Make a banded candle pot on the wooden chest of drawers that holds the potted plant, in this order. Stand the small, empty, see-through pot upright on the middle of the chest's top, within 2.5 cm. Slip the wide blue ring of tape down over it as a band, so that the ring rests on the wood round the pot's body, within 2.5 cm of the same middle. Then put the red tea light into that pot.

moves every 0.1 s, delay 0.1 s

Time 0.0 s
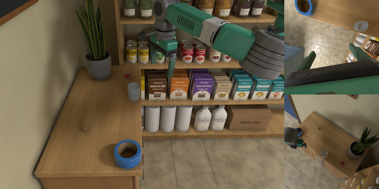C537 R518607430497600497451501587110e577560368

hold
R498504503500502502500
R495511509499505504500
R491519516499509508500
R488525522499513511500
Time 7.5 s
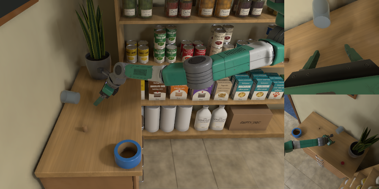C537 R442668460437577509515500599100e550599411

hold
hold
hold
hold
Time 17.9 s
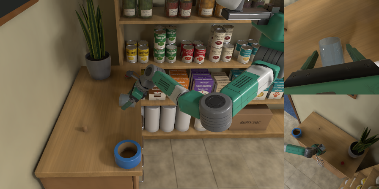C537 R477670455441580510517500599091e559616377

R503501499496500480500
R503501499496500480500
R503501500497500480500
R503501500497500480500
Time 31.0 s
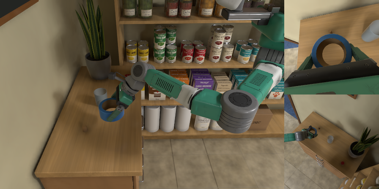C537 R463648417437577494491500600102e567604366

R475492555501509500500
R475494555501509501500
R476497554500509501500
R476499552500509501500
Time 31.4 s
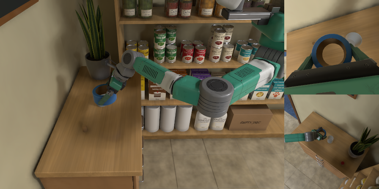C537 R453645439437578502504500600102e554602380

R478501547500508501500
R485507532
R492512518500502500500
R497511506500501500500
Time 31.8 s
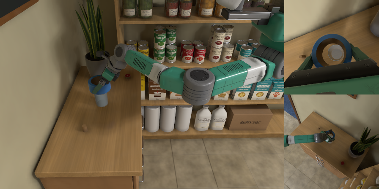C537 R444646459437577509514500599102e545603397

hold
hold
hold
hold
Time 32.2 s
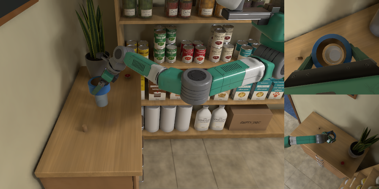C537 R443649460438578509515500599102e545604397

R500504500
R500508500
R500510500
R500511500e500502500
R500515500
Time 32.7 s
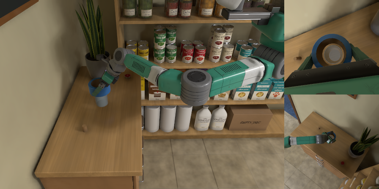C537 R443651460438578509515500599102e545606397

R500519499
R500523500
R500528500
R500528500
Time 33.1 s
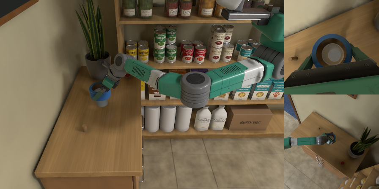C537 R443659460438578509515500599102e545609397

R500525500
R500519500
R500515500
R500507500
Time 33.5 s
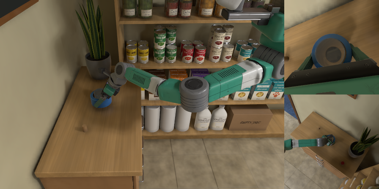C537 R443669460438578509515500599102e546614398

hold
hold
R500501499500500500510
hold
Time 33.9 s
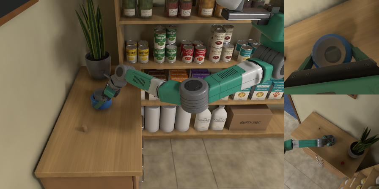C537 R443671460437577509515500599102e546616399

hold
hold
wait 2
R507491499
R515482498
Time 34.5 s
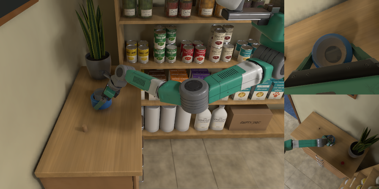C537 R443671460437577509515500599110e546615398

R523471497
R529464497e509480476
R534463503e508478479
R536466512500502500500
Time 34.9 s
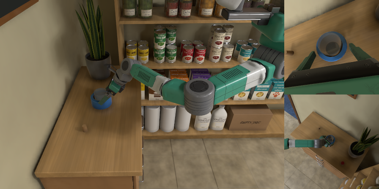C537 R453658458437577509515500599110e550608389

R533479529500505500500
R529491541500508500500
R525502551500510500500
R522506552501510501500
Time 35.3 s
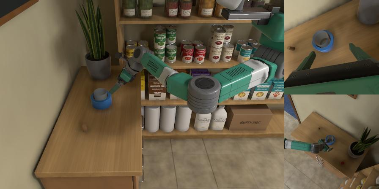C537 R465651468437577513521500598110e549606388

R521507553501510501500
R522507553501510501500
R522507552500511501500e489502526
R522507552500511501500e490502526
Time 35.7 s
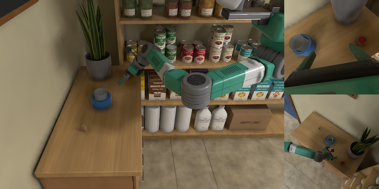C537 R474654489439576522534500594110e545609397

R520506549500510501500e491504527
R518506545501509501500e492504527
R514506535501507501500
R510504524501505500500
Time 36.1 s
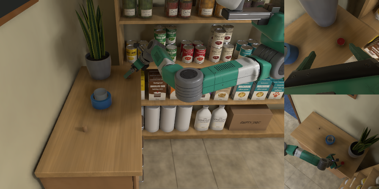C537 R482656509441575531547500588110e541610408

R506502512
hold
hold
hold
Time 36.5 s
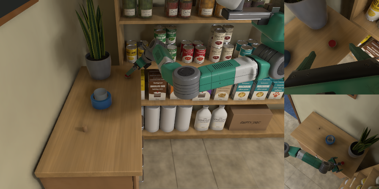C537 R485658516443575534550500586110e541610412

hold
R495506503500500500460
R490513507500500500460
R485520510500500500465
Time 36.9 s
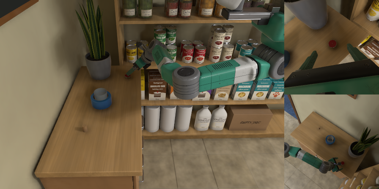C537 R483660517443575534550500586076e540612414

R482523512
R483522510
R487519509
R490515506500500501500
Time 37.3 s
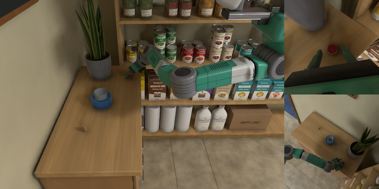C537 R476669521443575534550500586062e540616420

R492511505
R495505502
hold
hold
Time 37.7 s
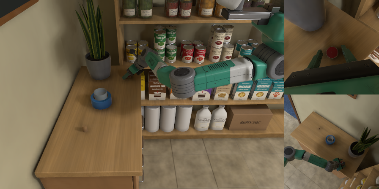C537 R474671522442574534551500586062e540617423

R500500500
hold
R500500500500500500469
hold
hold
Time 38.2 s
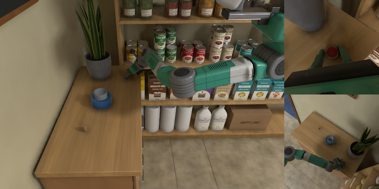C537 R474671522442574534551500586038e540617422

hold
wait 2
R499488499500498500500
R497474495500496500500
R492463485500494500500
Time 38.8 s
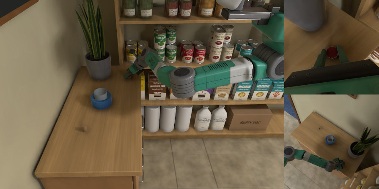C537 R474670522442574533550500587036e540617422

R487461472500493500500
R481465460500492500500
R477473452500491499500
R475479448499491499500e505486473
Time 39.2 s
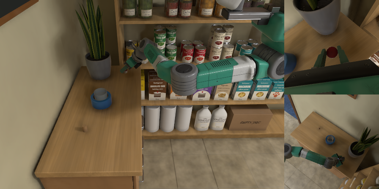C537 R469655512439574528542500591036e540609416

R475481447499492500500e506487473
R474483446500492500500e507487473
R474488445500491500500
R474492445500491500500
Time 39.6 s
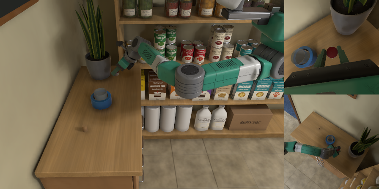C537 R459647491437575520531500595036e542604405

R474496445500491500500
R475499446500492500500
R478502451500493501500
R485509467499495501500
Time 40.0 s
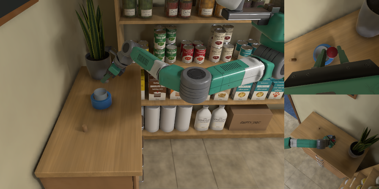C537 R449645469435575513519500598036e545603397

R492514482
R497511495500499500500
hold
R500501500
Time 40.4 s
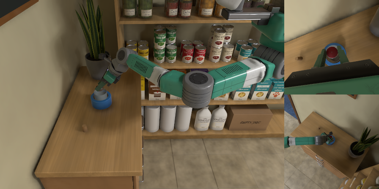C537 R444649459434574509514500599036e546606394

hold
hold
R500504500
R500508500
R500510500
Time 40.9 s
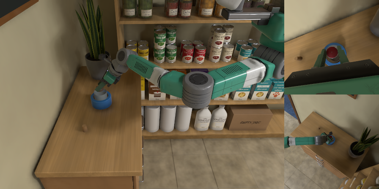C537 R444650459434575510514500599036e546607394

R500509501
R500506501
hold
hold
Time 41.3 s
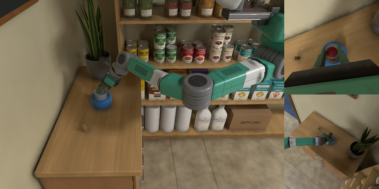C537 R444654460434575509514500599036e546608395

hold
R500500500500500500540
R500500500500500500540
R500500500500500500540
R500500500500500500540
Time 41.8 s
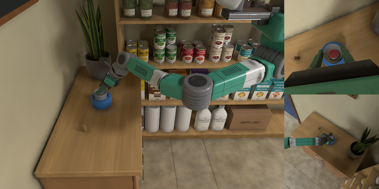C537 R444654460434575509514500599066e546608395

R500500500500500500534
hold
hold
hold
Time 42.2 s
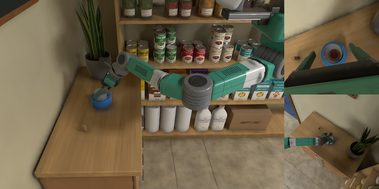C537 R444654460434575509514500599110e546608395

hold
hold
R507492499
R515483497e505487487
R524472496
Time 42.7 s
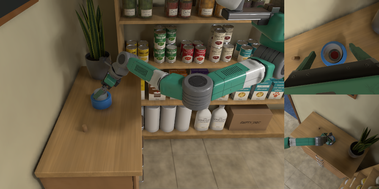C537 R445653460434575510514500599110e547608394

R529467495
R532464495
R531466495
R524473497
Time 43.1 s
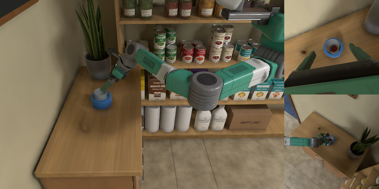C537 R458638457434574510514500599110e552599384

R516482498
R508491499
hold
hold
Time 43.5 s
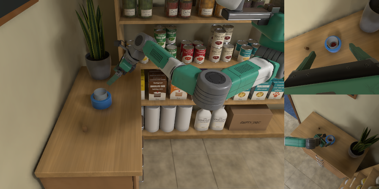C537 R464632457434574510514500599110e553597382

hold
hold
hold
hold
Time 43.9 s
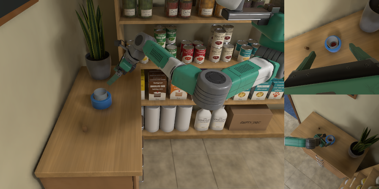C537 R464632457434575509514500599110e553597382

hold
hold
hold
hold
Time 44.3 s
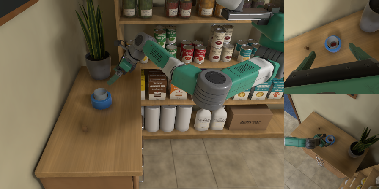C537 R464632457434575509514500599110e553597382

done
